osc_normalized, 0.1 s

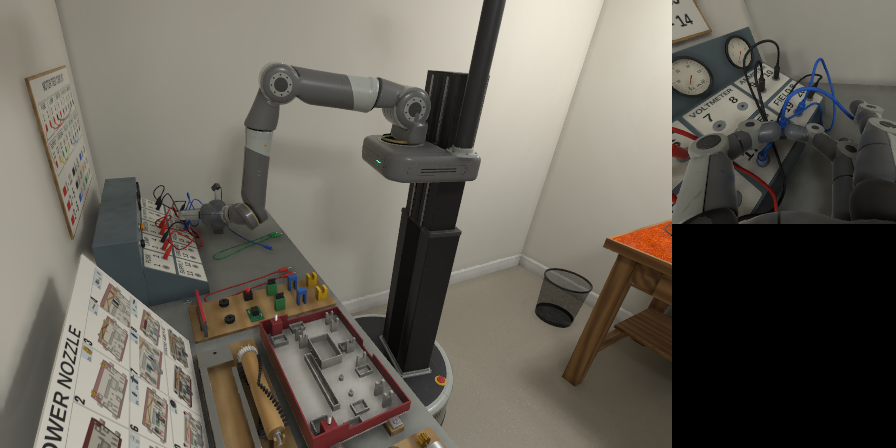R 738 -178 81, 75 -61 -26, -66 -68 -32, 4, tips 0 -16 159, 30 94 176, 0 11 161, -30 94 177. Base. Camera 571 1033 609, -26 -87 -43, -96 26 6

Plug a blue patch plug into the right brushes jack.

[0.001, 0.000, -0.007, 0.000, 0.000, 0.000, 1.00, 0.000, 0.006, -0.006, 0.000, 0.000, 0.000, 0.000, -0.012, -0.012, 0.000, 0.000, 0.000, 0.000, 0.000, 0.000]
